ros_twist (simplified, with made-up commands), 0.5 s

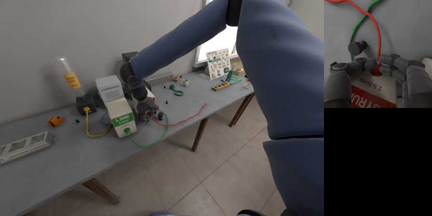R 666 27 46, 22 -16 -96, -55 80 -26, 5, tips 0 -15 158, 15 12 159, -15 14 161. Base. Head -5 40. Camera 139 -10 567, 76 -6 -65, -8 -100 0

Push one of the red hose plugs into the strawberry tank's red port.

twist: {linear: {x: 0.033, y: 0.015, z: -0.001}, angular: {x: 0.00, y: 0.00, z: 0.00}}
gripper: {position: 0.000}
thumb: {thumb_x: 0.000, thumb_y: 0.000, thumb_z: 0.000}
index: {index_x: 0.000, index_y: 0.000, index_z: 0.000}
middle: {middle_x: 0.000, middle_y: 0.000, middle_z: 0.000}
cmd_vel: {linear: {x: 0.000, y: 0.000}, angular: {z: 0.000}}
head: {pan: 0.00, tilt: 0.00}
